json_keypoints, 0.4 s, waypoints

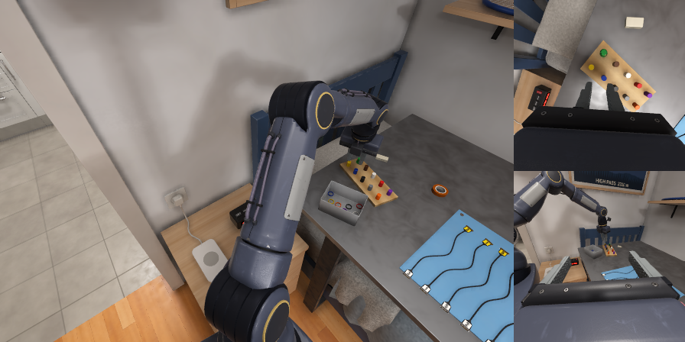R 418 -92 260, 24 97 -7, 96 -23 14, 110. L 609 472 90, 21 10 -97, 49 -87 1, 27. Camera 41 72 698, 31 61 -73, 88 -47 -2
{"right": {"points": [388.9, -208.0, 268.1, 354.8, -76.9, 251.0, 480.2, -106.6, 268.6]}, "left": {"points": [583.0, 459.3, 207.0, 620.1, 451.4, 90.7, 596.9, 492.3, 90.1]}}

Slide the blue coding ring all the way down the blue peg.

{"right": {"points": [388.9, -207.9, 268.1, 355.0, -76.8, 250.9, 480.3, -106.6, 268.6]}, "left": {"points": [472.1, 411.2, 213.0, 507.1, 400.5, 96.3, 483.8, 441.3, 95.1]}}
